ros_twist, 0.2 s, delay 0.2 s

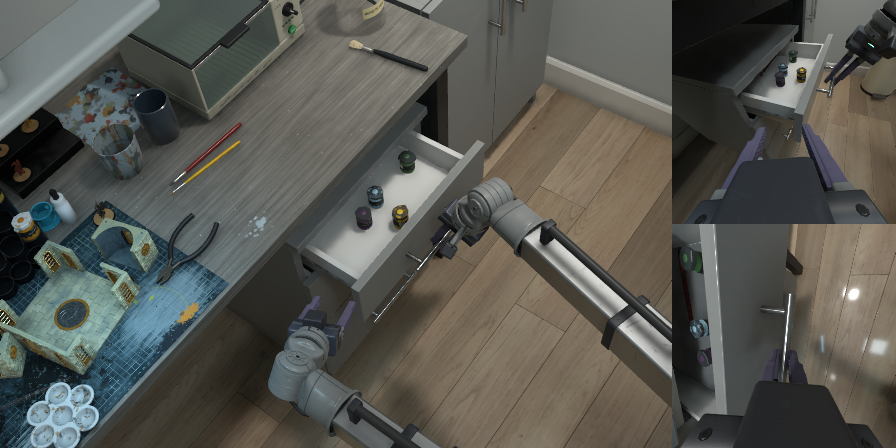R 762 252 18, 31 31 -90, -63 -63 -44, 12. L 610 471 99, 78 -29 -56, -34 -94 0, 52. Camera -120 398 1356, 58 3 -81, -11 -99 -12

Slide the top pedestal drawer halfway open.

right_twist: {linear: {x: -0.095, y: -0.098, z: 0.000}, angular: {x: 0.00, y: 0.00, z: 0.00}}
right_gripper: {position: 0.000}
left_twist: {linear: {x: 0.000, y: 0.000, z: 0.000}, angular: {x: 0.00, y: 0.00, z: 0.00}}
left_gripper: {position: 0.052}
